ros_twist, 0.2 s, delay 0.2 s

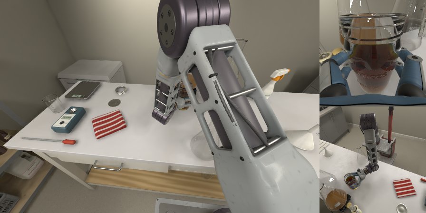R 863 105 83, 86 -47 -17, -48 -88 0, 79, tips 18 -47 146, 18 47 147, -18 49 146, -18 -48 146. Camera 264 198 528, 73 7 -68, 10 -100 0

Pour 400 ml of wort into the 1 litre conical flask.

twist: {linear: {x: -0.056, y: 0.005, z: 0.067}, angular: {x: -0.01, y: 0.00, z: -0.09}}
gripper: {position: 0.064}
thumb: {thumb_x: 0.000, thumb_y: 0.000, thumb_z: 0.000}
index: {index_x: 0.000, index_y: 0.000, index_z: 0.000}
middle: {middle_x: 0.000, middle_y: 0.000, middle_z: 0.000}
ring: {ring_x: 0.000, ring_y: 0.000, ring_z: 0.000}
